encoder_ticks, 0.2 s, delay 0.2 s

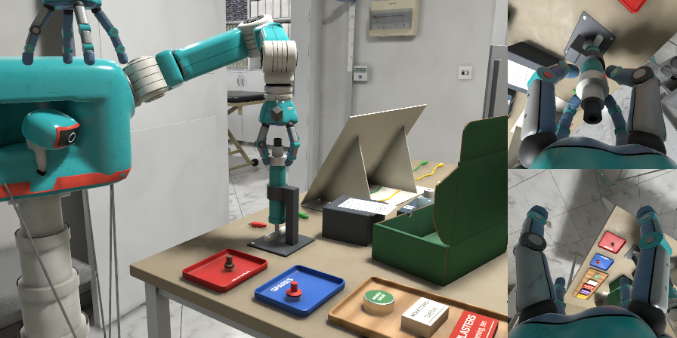R joints 134 24 -90 61 134 -98 -26, 418 27 410, 0 0 -100, 0 100 0, 126, tips 0 -73 123, 72 0 123, 0 72 123, -72 0 123. L joints 109 93 -109 109 -72 78 -52, 408 429 196, 0 0 -100, 13 -99 0, 49, tips 0 31 123, 31 0 123, 0 -31 123, -31 0 123. Torso joints 413. Camera 1216 -155 410, -82 53 -23, 54 84 0
3568,2327,1030,2744,3568,932,1758,126,0,-73,123,72,0,123,0,72,123,-72,0,123,3291,3110,809,3290,1229,2932,1459,49,0,31,123,31,0,123,0,-31,123,-31,0,123,413

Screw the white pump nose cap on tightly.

3568,2326,1029,2744,3568,933,1758,126,0,-73,123,72,0,123,0,72,123,-72,0,123,3313,3106,780,3289,1232,2924,2049,49,0,31,123,30,0,123,0,-31,123,-31,0,123,414
